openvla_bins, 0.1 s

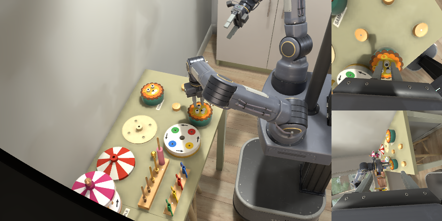R 300 -381 1746, -57 81 -17, 29 39 87, 80. L 149 -33 1657, 10 69 72, 96 -25 10, 23. Camera 1336, -8 -64 -76

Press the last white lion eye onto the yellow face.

128 128 128 128 128 128 185 128 121 114 128 128 128 146
